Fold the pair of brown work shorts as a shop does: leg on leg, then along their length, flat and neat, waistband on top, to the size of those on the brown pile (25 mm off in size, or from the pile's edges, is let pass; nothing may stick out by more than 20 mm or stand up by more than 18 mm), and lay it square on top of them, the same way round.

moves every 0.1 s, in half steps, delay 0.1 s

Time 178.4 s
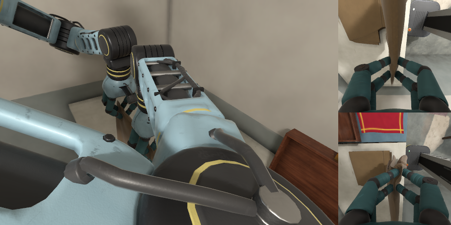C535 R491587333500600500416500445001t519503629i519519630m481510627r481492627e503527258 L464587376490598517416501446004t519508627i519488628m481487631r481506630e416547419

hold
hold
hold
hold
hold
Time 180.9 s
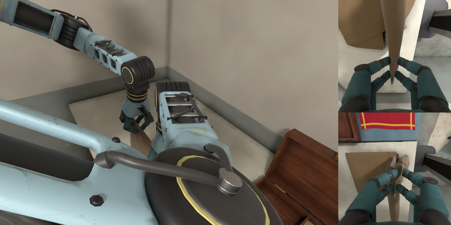C535 R501608340499600500416499445000t519503629i519519630m481510627r481492627e501535265 L474608382489598517416500446004t519508627i519488628m481487631r481506630e420543420

R527530516 L523530520
R527528518 L526526521
R527526518 L526524521
R527522518 L526522521
R527518518 L523520520
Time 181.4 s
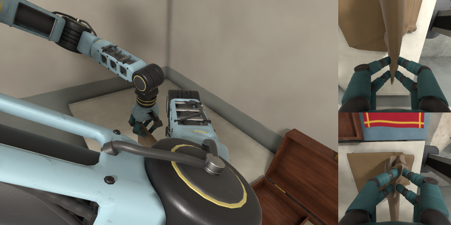C535 R508615345499600500416499445000t519503629i519519630m481510627r481492627e500538272 L481615387489598517416500446004t519508627i519488628m481487631r481506630e423544416

R525514517 L522516520
R520512515 L518512517
R513508508 L513506513
L504502507
hold
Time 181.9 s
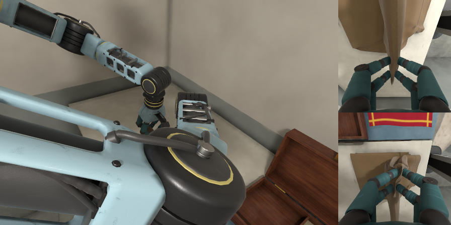C535 R513618348499600500416499445000t519503629i519519630m481510627r481492627e499539276 L485618390489598517416500446004t519508627i519488628m481487631r481506630e425544414

hold
R497498499
hold
R503500501 L499500504
R510504505 L507504508
R518508509 L516508511
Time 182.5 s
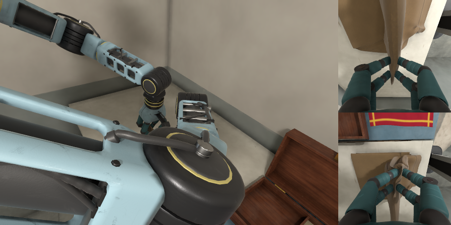C535 R513618348500600500416500445000t519503629i519519630m481510627r481492627e499539276 L485618390489598517416500446004t519508627i519488628m481487631r481506630e425544414

R523512513 L524512515
R527514516 L527514518
R531516517 L528514520
R531516517 L530516520
R531516517 L530516520
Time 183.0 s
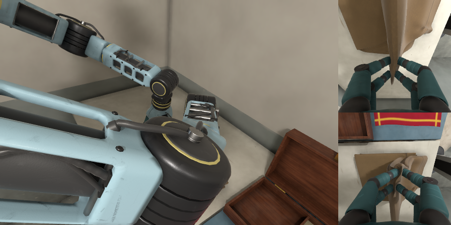C535 R519621351499600500416499445000t519503629i519519630m481510627r481492627e498540281 L491621394489598517416500446004t519508627i519488628m481487631r481506630e428544410

R531518517 L530518520
R529518518 L528516520
R527516516 L525516519
R523514513 L522514516
R516510509 L515512512
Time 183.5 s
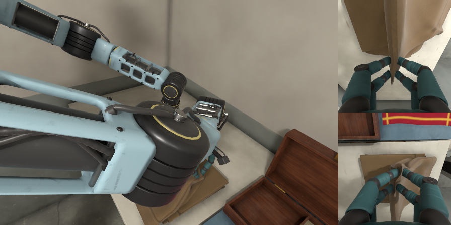C535 R526626355499600500416499445000t519503629i519519630m481510627r481492627e495541291 L498625398489598517416500446004t519508627i519488628m481487631r481506630e433544403

R508506506 L506506506
hold
hold
hold
hold
R496498495 L496498499
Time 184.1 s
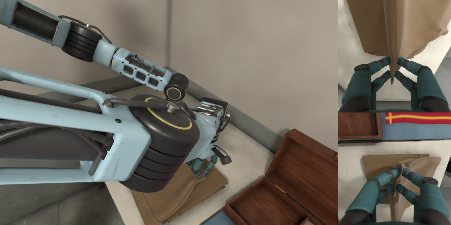C535 R528627356500600500416500446000t519503629i519519630m481510627r481492627e493541295 L500627399489598517416500446004t519508627i519488628m481487631r481506630e435544399

R496498493 L494498496 B501502499
R496498489 L493498492500498500500 B503504499
R496498487 L492498490 B504506499
R495498485 L492498488 B505507498
R494498481 L492498484 B506508498
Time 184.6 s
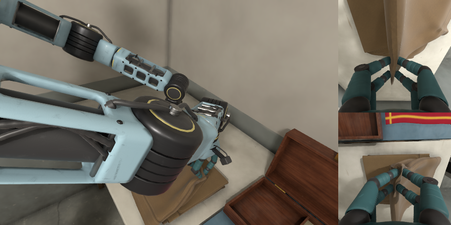C535 R528627357500600500416500446000t519503629i519519630m481510627r481492627e494542295 L500627399489598518416500446004t519508627i519488628m481487631r481506630e436544400

R494496477 L490498478500498500500 B506509498
R494498475500498500500 L489498474 B507511497
R492498471 L487498473 B508512496
R490498472 L487498473500498500500 B509512497
R492498471500498500500 L488498470 B509513497
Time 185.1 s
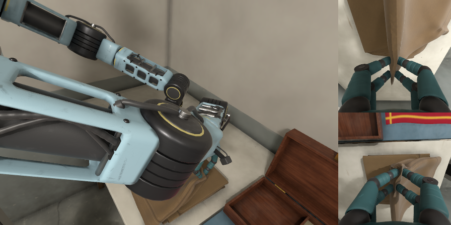C535 R528627357500600500416500446000t519503629i519519630m481510627r481492627e496542293 L501627399489598518415500447004t519508627i519488628m481487631r481506630e437545406

R491498467 L489498468500498500500 B509514497
R490498465e513490468 L487498466500498500500 B509514496
R489498466498498501500e509492470 L487498466 B509514496
R491496467 L487498466500496500500 B509513496
R493496466 L487498468 B509513497
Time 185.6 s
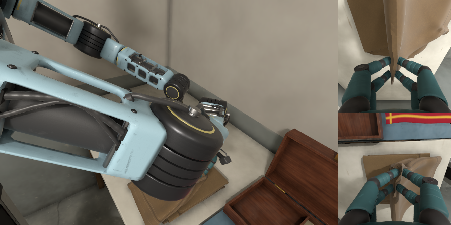C535 R528627357500600500416500446000t519503629i519519630m481510627r481492627e499541292 L501627399489598518415501447004t519508627i519488628m481487631r481506630e439547414

R494498468500498500500 L488498470 B509513497
R492498471 L488498470 B508512497
R491498473500498500500 L489498474500498500500 B508511497
R493498473 L489498474 B507510497
R494498475 L490498478 B506509497
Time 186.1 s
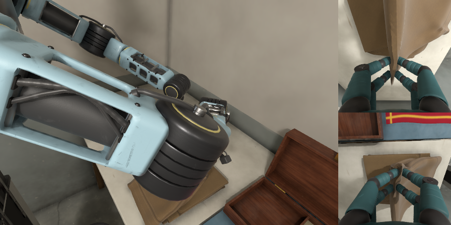C535 R528627357500600500416500446000t519503629i519519630m481510627r481492627e500540292 L501627399489598518416501446004t519508627i519488628m481487631r481506630e440548420

R493498479 L492498482 B505508498
R494498483500498500500 L492498484500498500500 B504506499
R496500487 L494498489 B503505499
R497500491 L493498492
B501502499
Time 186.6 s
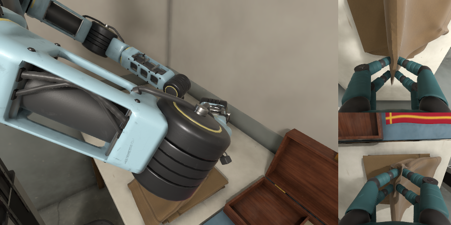C535 R528627356500600500416500446000t519503629i519519630m481510627r481492627e500540292 L500627399489598518416500446004t519508627i519488628m481487631r481506630e441548422

R494498496 L493498498
L493498498 B502500500
R492498496 L491498499 B503500500
R492498494 L490500495 B505501500
R489498491 L487500494 B506502499
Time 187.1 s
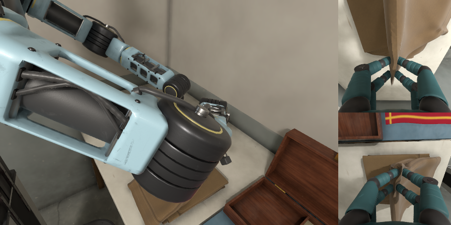C535 R528627356500600500416500446000t519503629i519519630m481510627r481492627e501540292 L500626399489598518416501446004t519508627i519488628m481487631r481506630e442548423

R486498490 L483500493 B507502499
R482498489 L480498492 B508502499
R481498487 L477498489 B509503499
R478498484 L477498487500498500500 B510503499
R478498484498498501500 L474498485e496500508 B512503498
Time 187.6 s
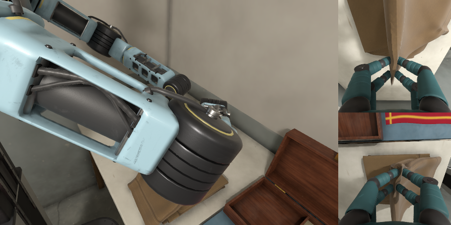C535 R528627356500600500416500446000t519503629i519519630m481510627r481492627e504540291 L500627399489598518416501446004t519508627i519488628m481487631r481506630e444550428

R475498483 L473498484 B513504498
R475498481 L473500482 B513504498
R472498480 L469500483 B514504499
R470498479 L466498480 B515504499
R467498477500498500500 L465498478500498500500 B515505498
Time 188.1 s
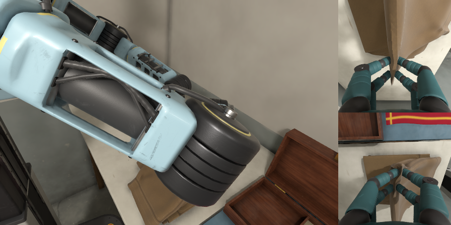C535 R528627357500600500416500446000t519503629i519519630m481510627r481492627e507539290 L501627399489598518416501447004t519508627i519488628m481487631r481506630e448550433

R469500477 L465500478 B516505498
R467498477 L465500478 B517505498
R467498477 L465498478 B517504498
R467498477 L465498478498498501500 B516504498
R466498475 L463498477 B516505498
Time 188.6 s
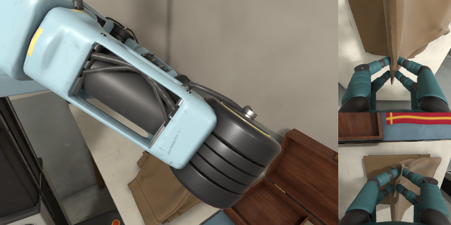C535 R528627357500600500416500446000t519503629i519519630m481510627r481492627e512539289 L501627399490598518415501447004t519508627i519488628m481487631r481506630e452553439

R466498473 L463500477 B517505498
R465498476500498500500 L463500477 B517505498
R467500477 L465500478501498502500 B516505498
R470500479 L465498478 B515505498
R469498477 L465498478e497504499 B515504498
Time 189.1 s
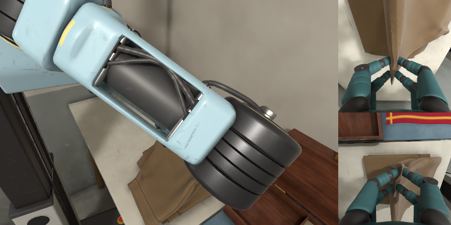C535 R528627357500600500416500446000t519503629i519519630m481510627r481492627e516538289 L501627399489598518416501446004t519508627i519488628m481487631r481506630e457555445

R470498479 L466498480 B515504498
R472498478 L470498480500498500500 B514504498
R473498482 L471500482 B513504499
R475498483498498501500 L472500484 B512503499
R476498485 L474498485 B511503499
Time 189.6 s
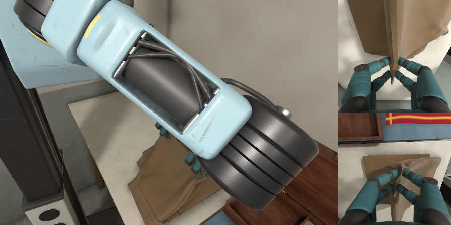C535 R528627357500600500416500446000t519503629i519519630m481510627r481492627e521537289 L501627399489598518416501446004t519508627i519488628m481487631r481506630e463557450

R478498484 L477498487 B510503499
R480498485 L478498486 B509503499
R481500487500500500500 L480500490 B508502499
R484500491 L482500491 B507502499
R487498492 L485498494 B505501499
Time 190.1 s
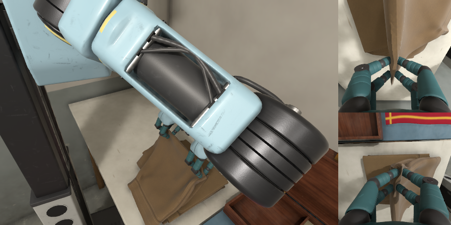C535 R528627356500600500416500446000t519503629i519519630m481510627r481492627e522537289 L501627399489598518416501446004t519508627i519488628m481487631r481506630e466558452

R491498492 L488498496 B504501499
L491498497
R495498497 L493500498500498500500
hold
hold
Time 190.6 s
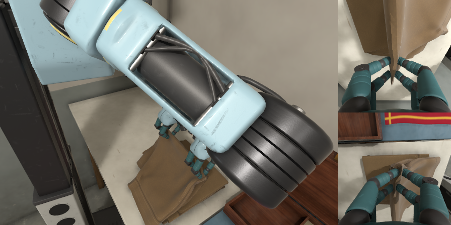C535 R528627356500600500416500446000t519503629i519519630m481510627r481492627e523536289 L500627399489598518416500446004t519508627i519488628m481487631r481506630e467558453

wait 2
R498498501
L498498501
Re501504497 Le503506501
Re501508496 Le503512503
R498496501e500514494 L496498501e504518507
